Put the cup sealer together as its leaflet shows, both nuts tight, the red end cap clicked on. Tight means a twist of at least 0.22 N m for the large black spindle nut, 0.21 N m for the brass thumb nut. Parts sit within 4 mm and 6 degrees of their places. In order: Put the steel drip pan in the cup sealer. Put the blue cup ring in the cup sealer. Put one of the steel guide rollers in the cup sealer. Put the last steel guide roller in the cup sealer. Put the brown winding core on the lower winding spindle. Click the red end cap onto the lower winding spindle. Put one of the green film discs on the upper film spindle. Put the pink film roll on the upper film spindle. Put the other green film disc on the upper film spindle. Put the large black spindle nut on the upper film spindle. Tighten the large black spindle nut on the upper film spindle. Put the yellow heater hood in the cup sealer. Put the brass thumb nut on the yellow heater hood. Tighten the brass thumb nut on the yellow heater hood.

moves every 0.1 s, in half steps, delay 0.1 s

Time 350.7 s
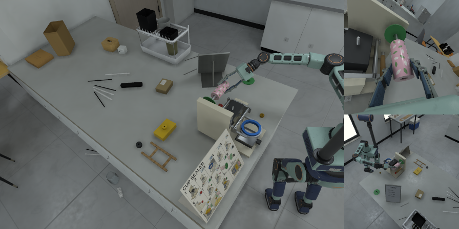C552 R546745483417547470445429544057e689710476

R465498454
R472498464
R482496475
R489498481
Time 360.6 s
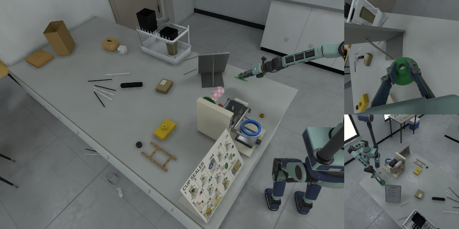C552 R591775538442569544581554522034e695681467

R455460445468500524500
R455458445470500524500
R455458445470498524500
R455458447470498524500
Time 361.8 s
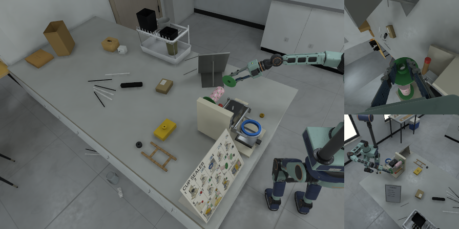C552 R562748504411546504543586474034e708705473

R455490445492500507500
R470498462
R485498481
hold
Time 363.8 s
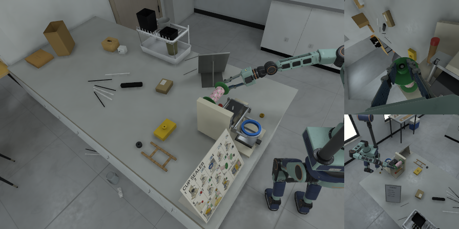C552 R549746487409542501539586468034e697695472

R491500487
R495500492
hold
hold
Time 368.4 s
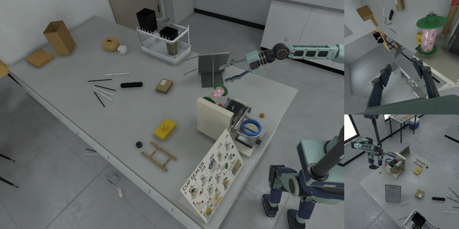C552 R542701464409541501539587468070e693678444

B453526499
B449528500
B446530500
R498500498 B445532499
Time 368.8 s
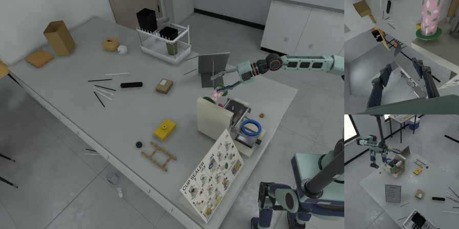C552 R528701444409541501539587468070e679678425

B443533499
B440534499
B439534500
B438535500
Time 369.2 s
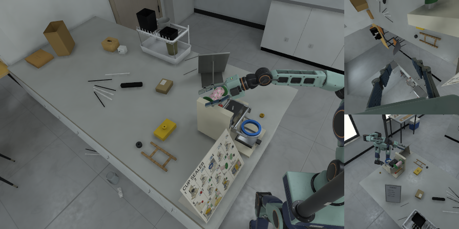C552 R510701421409541501539587468070e661678402

B436536499
B436536499
B435537499
B437536500
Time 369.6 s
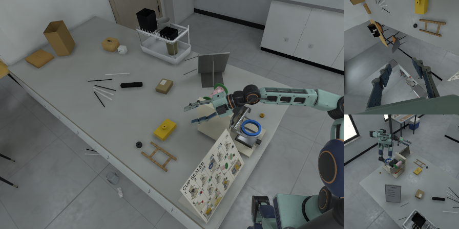C552 R491701395409541501539587468070e642678376

B437536499
B437536499
B438535499
B440534500
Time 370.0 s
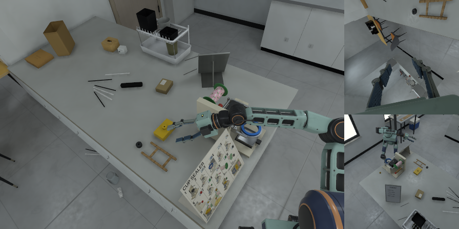C552 R474701373409541502539587468070e622678350

B441533500
B443532499
B445531499
B448530499
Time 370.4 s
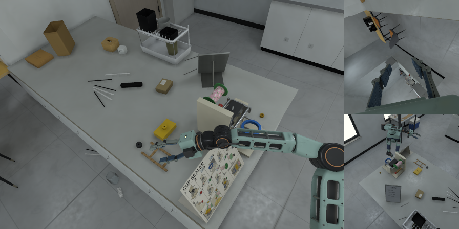C552 R454701347409541502539587468070e605678327

B451528500
B454526500
B457524500
B461522499
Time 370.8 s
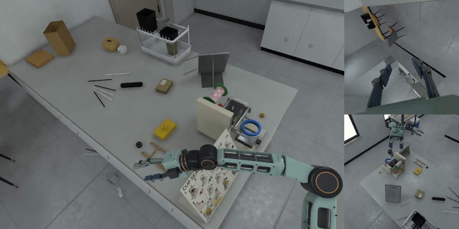C552 R440701330409541502539587468070e589678307

B465520499
B469518500
B473515500
B478512500
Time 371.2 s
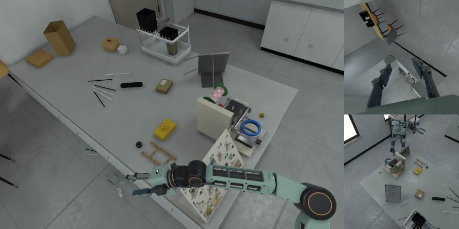C552 R428701314409541502539587468070e578678292

B482510500
B486508500
B491505500
B496503500
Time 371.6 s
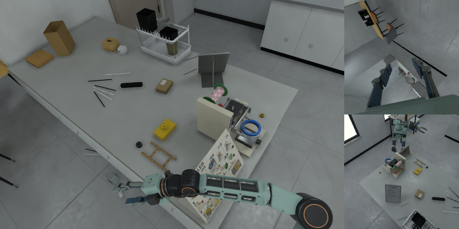C552 R423701308409541502539587468070e572678285

B499502500
B499504500
B498508500
B496513500
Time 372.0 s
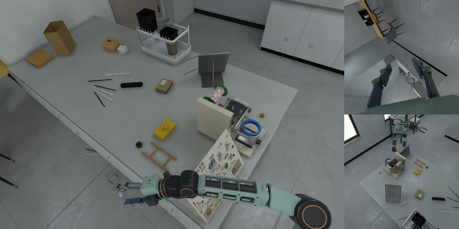C552 R422701307409541502538587468070e571678284

B495518500
B495522500
B494525499
B493527499
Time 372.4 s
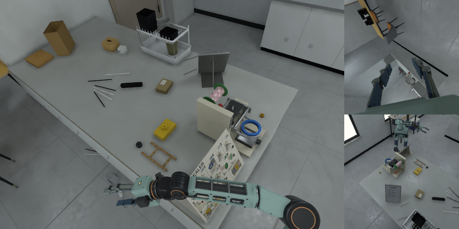C552 R413701306409541502538587468070e563678283

B492530500
B492533500
B492535500
B491536500
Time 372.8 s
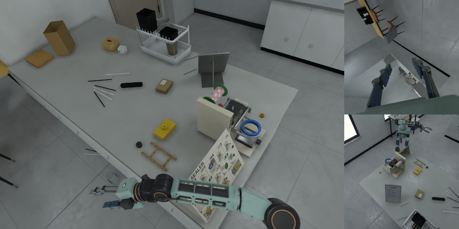C552 R400701305409541502538587468070e550678282

B491536500
B491537500
B491538500
B491537500
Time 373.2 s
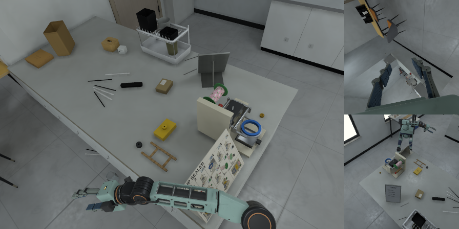C552 R383701304409541502538587468070e534678280

B491535500
B491534500
B492533500
B493530500
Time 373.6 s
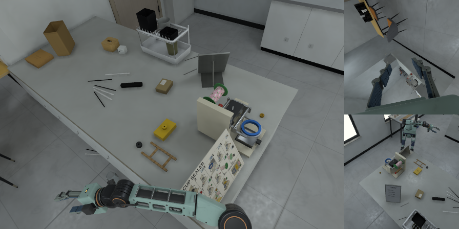C552 R369701302409541502538587468070e517678278

B494526500
B494523500
B495520500
B496516500
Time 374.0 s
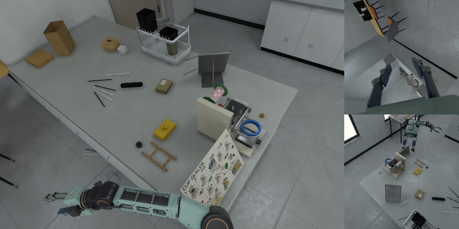C552 R355701301409541502538587468070e505678277

B497512500
B498507499
B499503500
B501502500
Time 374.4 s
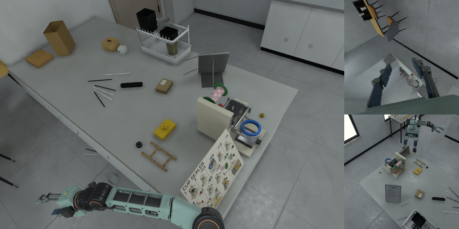C552 R351701300409541502539587468070e499678277

B504505500
B506510499
B509514499
B512518500
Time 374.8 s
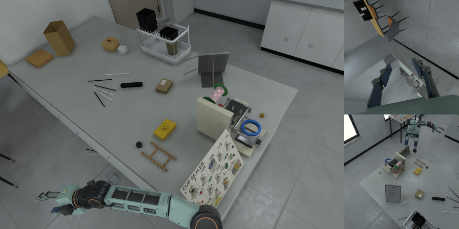C552 R348701303409541502538587468070e498678278

B514521500
B517524499
B519527499
B521530499
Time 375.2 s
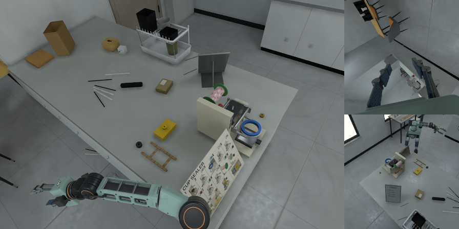C552 R340701311409541503538587468070e490678285

B522533499
B523535499
B525536499
B525537499
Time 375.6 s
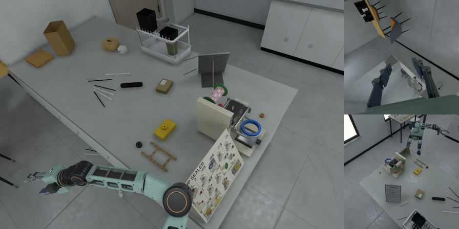C552 R327701323409541503538587468070e477678297

B526538498
B526537498
B525536499
B525537499
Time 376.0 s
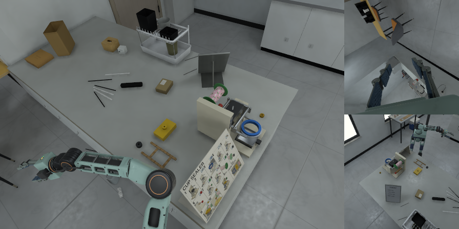C552 R313701338409541503538587467070e463678311

B524536499
B523533499
B521530499
B519528499
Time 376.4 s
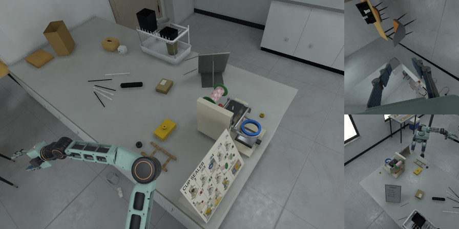C552 R300701351409541503538587467070e450678324

B517526499
B516523499
B513519499
B510515500
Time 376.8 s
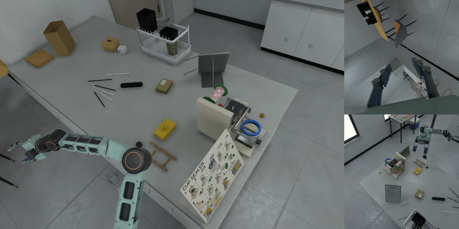C552 R291701360409541504538586467070e440678333

B507511500
B505507500
hold
hold
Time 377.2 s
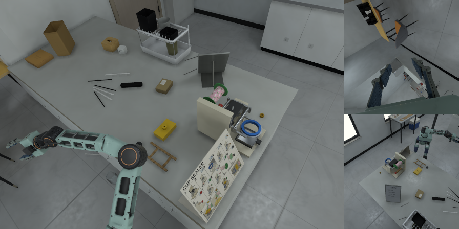C552 R287701364409541504538586467070e435678337

hold
hold
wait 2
R500508504502500500500
R499520512508500499500
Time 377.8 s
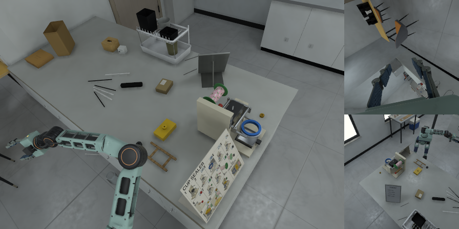C552 R287701364409541504538587467070e435678337

R499534518514498495500
R498548524520496493500e492502503
R500564534527496492500e490500503
R501578540533496490500e488500503
